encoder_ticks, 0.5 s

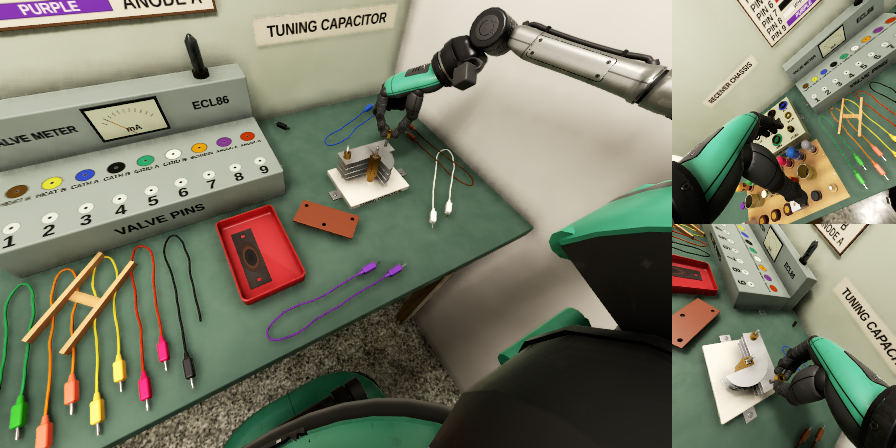R joints 77 85 -72 97 109 -54 -34, 506 -383 910, 0 3 -100, 77 64 2, 6, tips 15 36 124, 24 58 126, 6 57 126, -10 42 58, -22 41 53. L joints 85 127 -51 140 105 -66 20, 320 378 1071, 0 0 -100, -100 0 0, 96, tips 15 12 123, 21 -106 124, 4 -106 125, -13 -107 122, -28 -104 102. Torso joints 220. Base. Head -28 47. Camera 135 -37 1259, 49 -32 -82, -46 -89 7
2927,3011,1225,3156,3288,1433,1660,6,15,36,124,24,58,126,6,57,126,-10,42,58,-22,41,53,3018,3499,1465,3642,3245,1301,2271,96,15,12,123,21,-106,124,4,-106,125,-13,-107,122,-28,-104,102,220,0,0,2048,1734,2583

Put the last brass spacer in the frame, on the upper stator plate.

2904,3006,1214,3150,3290,1464,1644,0,16,42,123,23,54,125,6,53,124,-10,42,59,-22,41,53,3018,3499,1465,3642,3245,1301,2271,96,15,12,123,21,-106,124,4,-106,125,-13,-107,122,-28,-104,102,220,0,0,2048,1734,2582
